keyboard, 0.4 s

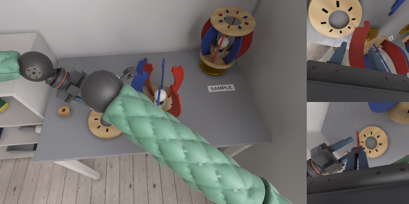R -149 472 300, -23 84 49, 79 45 -41, 5. L -210 547 339, 64 77 -3, 62 -50 61, 55. Base. Camera 697, 0 86 51, 100 0 0

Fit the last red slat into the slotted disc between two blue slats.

R> x1 L> a2 r3
